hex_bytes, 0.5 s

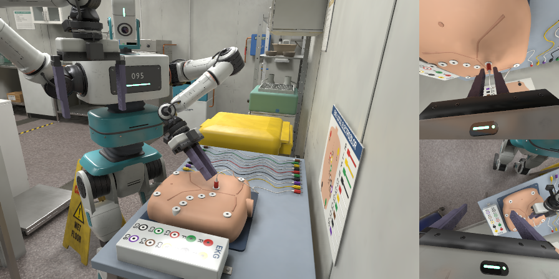R -282 165 663, 0 100 0, 74 0 68, 128. L 16 417 813, 60 71 -37, 52 0 85, 25. Base. Camera 538, 1 34 94, 100 -3 0

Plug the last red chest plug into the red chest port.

80080080080080080000051FB0878375C7ED76DCED800800800
